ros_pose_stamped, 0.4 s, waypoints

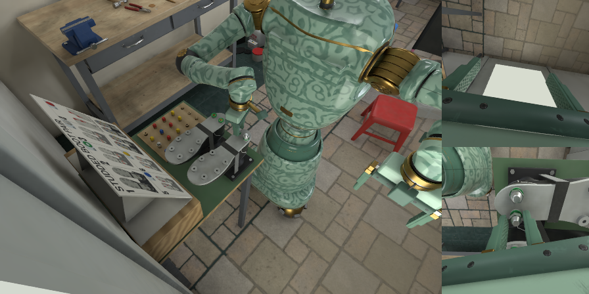R 391 -37 154, 0 0 -100, 95 30 0, 26. L 407 412 307, 0 0 -100, 0 100 0, 110. Base. Camera 804 332 830, -38 -43 -82, -73 69 -2
right_pose: {position: {x: 0.3914, y: -0.0367, z: 0.1539}, orientation: {x: -0.591, y: -0.807, z: 0.001, w: 0.001}}
right_gripper: {position: 0.0255}
left_pose: {position: {x: 0.4067, y: 0.4119, z: 0.3069}, orientation: {x: 0.001, y: -1.000, z: 0.000, w: 0.000}}
left_gripper: {position: 0.1100}
base: {forward: 0.0000, left: 0.0000, turn_left: 0.000}

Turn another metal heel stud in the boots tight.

right_pose: {position: {x: 0.3916, y: -0.0365, z: 0.1540}, orientation: {x: -0.597, y: -0.802, z: 0.001, w: 0.001}}
right_gripper: {position: 0.0000}
left_pose: {position: {x: 0.4066, y: 0.4119, z: 0.3069}, orientation: {x: 0.000, y: -1.000, z: 0.000, w: 0.000}}
